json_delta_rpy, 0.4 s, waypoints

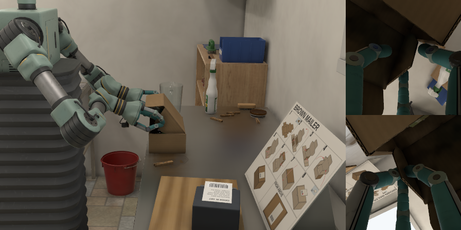R 509 -100 1003, 92 4 -38, 32 45 83, 0, tips 0 -6 145, 8 5 146, -5 2 145. L 510 95 1002, 92 -5 -38, -32 46 -83, 46, tips 0 34 146, 25 -14 147, -26 -15 146. Base. Camera 455 -1550 1487, 6 95 -30, 100 -6 2

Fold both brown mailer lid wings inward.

{"right": {"position": {"x": 1.3, "y": 0.3, "z": -2.2}, "rotation": {"roll": -0.4, "pitch": 0.3, "yaw": 0.1}, "grip": 0.28, "thumb": {"thumb_x": 0.0, "thumb_y": 26.2, "thumb_z": -20.0}, "index": {"index_x": -35.2, "index_y": -20.1, "index_z": -34.3}, "middle": {"middle_x": 33.1, "middle_y": -18.1, "middle_z": -32.5}}, "left": {"position": {"x": -0.3, "y": 0.1, "z": -0.2}, "rotation": {"roll": -0.1, "pitch": 0.0, "yaw": 0.0}, "grip": 0.55, "thumb": {"thumb_x": 0.0, "thumb_y": 17.1, "thumb_z": -0.3}, "index": {"index_x": 13.4, "index_y": -7.2, "index_z": 0.0}, "middle": {"middle_x": -13.0, "middle_y": -8.0, "middle_z": 0.0}}, "base": {"forward": -0.1, "left": 0.1, "turn_left": 0.0}}
